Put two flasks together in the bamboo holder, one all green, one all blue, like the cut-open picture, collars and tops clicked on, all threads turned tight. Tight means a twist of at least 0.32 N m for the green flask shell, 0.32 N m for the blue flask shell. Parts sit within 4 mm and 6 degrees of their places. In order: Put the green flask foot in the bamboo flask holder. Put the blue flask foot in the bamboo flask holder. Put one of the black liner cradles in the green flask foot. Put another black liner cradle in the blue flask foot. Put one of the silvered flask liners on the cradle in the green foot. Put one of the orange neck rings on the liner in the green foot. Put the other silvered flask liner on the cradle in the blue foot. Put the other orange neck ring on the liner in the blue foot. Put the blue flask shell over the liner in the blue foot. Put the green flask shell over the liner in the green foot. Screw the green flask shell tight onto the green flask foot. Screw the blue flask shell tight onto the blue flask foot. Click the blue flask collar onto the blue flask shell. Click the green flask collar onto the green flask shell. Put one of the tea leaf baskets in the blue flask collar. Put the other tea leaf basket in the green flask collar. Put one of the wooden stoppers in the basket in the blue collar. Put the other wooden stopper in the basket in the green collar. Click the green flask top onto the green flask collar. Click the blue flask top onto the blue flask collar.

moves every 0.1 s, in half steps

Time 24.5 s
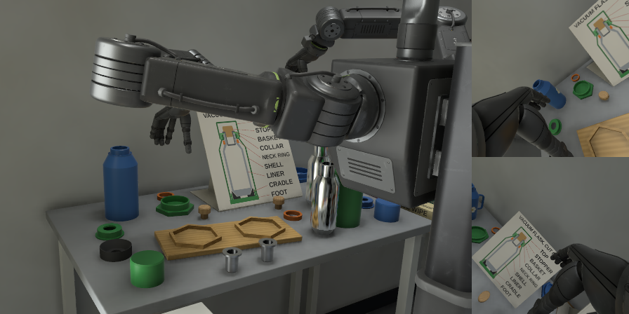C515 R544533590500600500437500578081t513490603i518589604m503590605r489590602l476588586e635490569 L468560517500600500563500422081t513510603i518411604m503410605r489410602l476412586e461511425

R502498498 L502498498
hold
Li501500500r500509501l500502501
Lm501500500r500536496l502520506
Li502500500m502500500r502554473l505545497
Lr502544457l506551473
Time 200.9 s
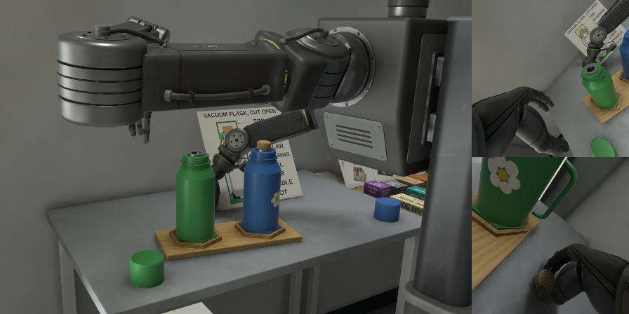C515 R482612554500600500404500472030t512516605i520558606m505558606r491534555l482533550e571539551 L456545476500600500541500409059t513496605i520425606m505425606r492466555l482467550e466508379

Rt500501500i499498500m500498499
R502496498t501507498i499498498m500495497
R502476498t501512497i499494498m499492497r500500498l500500498e501482510
R500450496t501517496i499493498m499491497l501500498e504464521
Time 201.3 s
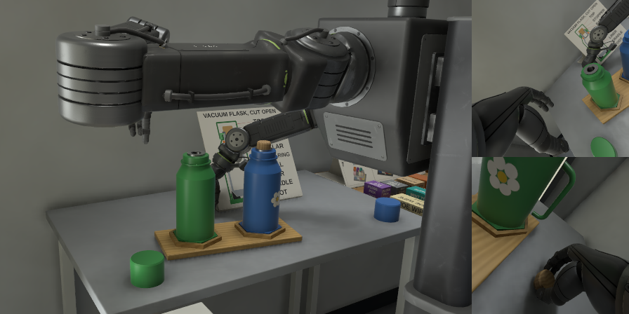C515 R482611555500600500404500472028t513516605i520557605m505557606r492534554l482533549e572539552 L456545476500600500541500409059t513496605i520425606m505425606r492466555l482467550e466508379

R494412485r500500498e505442529
R483380470t501517496i499492498m500491497r500500498l501501498e501426528
R474360457r500500498e493416523
R469350448r500500498l500500498e484410516
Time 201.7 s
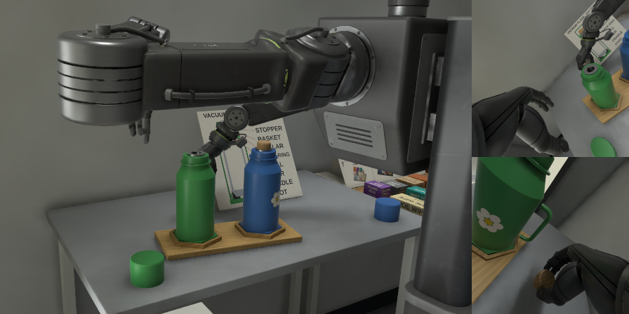C515 R479593550500600500404500472027t513517605i520556605m505557606r492534552l483534547e572528557 L456545476500600500541500409059t513496605i520425606m505425606r492466555l482467550e466508379

R468346446e479414508
R468344444r500500498l500500498e476414501
R468344440e473414493
R473350433e473416489
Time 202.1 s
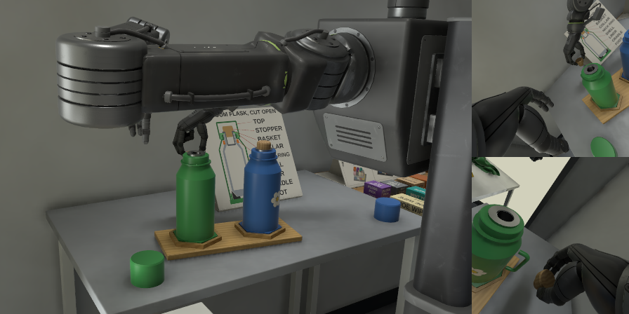C515 R473568541500600500404500472027t513517605i520556605m505557606r492534550l482534545e569514558 L456545476500600500542500409059t513496605i520425606m505425606r492466555l482467550e466509379

R489362416r500501498l500501498e481414488
R509384396 L504498498
R533424381
R549460377
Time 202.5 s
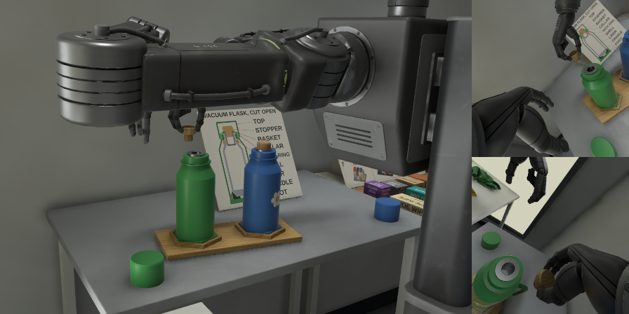C515 R473552528500600501404500472027t513517605i520556605m505557606r492535548l482535543e567501556 L456545475500600500541500409059t513496605i520425606m505425606r492466555l482467550e466508379

R549494401t500516496r500501499
R538516432
R522522464
R512518483e496500498
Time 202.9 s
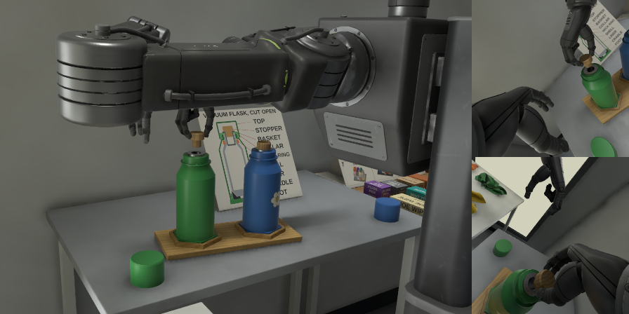C515 R479553514500600500404500472027t512517604i520556605m505557606r492536547l482535543e567498556 L456545475500600500541500409059t513496605i520425606m505425606r492466555l482467550e466508379

hold
hold
R504500498
hold
hold
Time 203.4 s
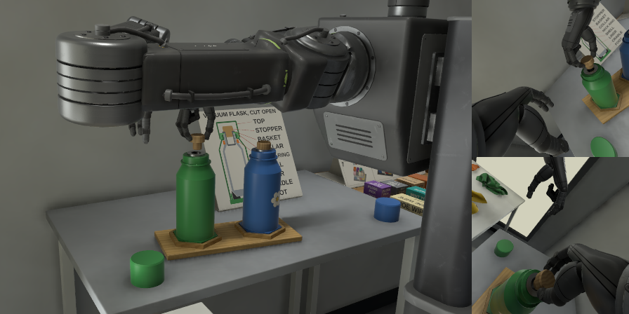C515 R480553514500600500404500472027t512517604i520556605m505557606r492536547l482535543e567497556 L456545475500600500541500409059t513496605i520425606m505425606r492466555l482467550e466508379

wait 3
R504498500
hold
hold
R502512500
R500526498502500502500
R500536496
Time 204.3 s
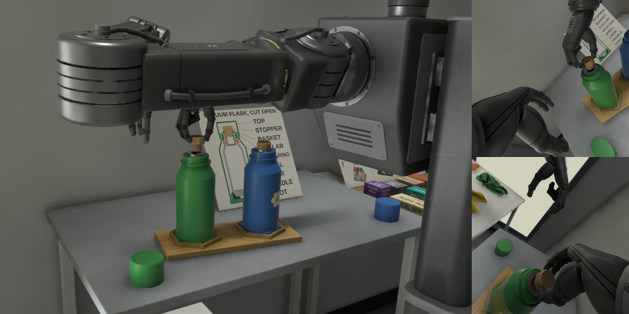C515 R480555514500600500404500472027t512517604i520556605m505557606r492536547l482535543e567498556 L456545475500600500541500409059t513496605i520425606m505425606r492466555l482467550e466508379

R500536496t502516496
R502526498
hold
hold
